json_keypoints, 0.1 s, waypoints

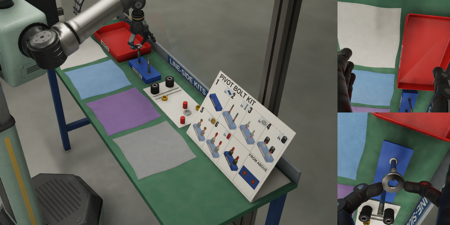R 641 -26 125, 0 0 -100, 99 16 0, 29, tips 0 -25 129, 23 90 139, 0 22 130, -23 88 141. L 597 303 220, -1 0 -100, 98 -20 -1, 126, tips 0 76 145, 23 -74 147, 0 -74 147, -23 -74 147. Base. Camera -494 -1448 1224, 52 56 -64, 73 -68 0
{"right": {"points": [641.3, -26.0, 244.7, 616.8, -30.1, 124.8, 665.5, -22.1, 124.7], "thumb": [0.0, -25.2, 128.7], "index": [23.0, 90.4, 139.1], "middle": [0.0, 21.9, 130.1], "ring": [-23.0, 87.9, 140.6]}, "left": {"points": [598.1, 303.0, 340.4, 668.8, 287.9, 220.0, 525.7, 317.4, 220.9], "thumb": [0.0, 75.7, 144.9], "index": [23.0, -74.0, 146.6], "middle": [0.0, -74.0, 146.6], "ring": [-23.0, -74.0, 146.6]}, "base": [0.0, 0.0, 0.000]}

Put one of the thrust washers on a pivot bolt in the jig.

{"right": {"points": [641.3, -25.8, 236.8, 624.1, -28.6, 116.8, 658.3, -23.0, 116.8], "thumb": [0.0, -23.1, 127.4], "index": [23.0, 91.0, 139.0], "middle": [0.0, 18.3, 128.1], "ring": [-23.0, 87.8, 140.6]}, "left": {"points": [598.1, 302.9, 340.4, 668.8, 288.1, 219.9, 525.7, 317.5, 220.9]}}
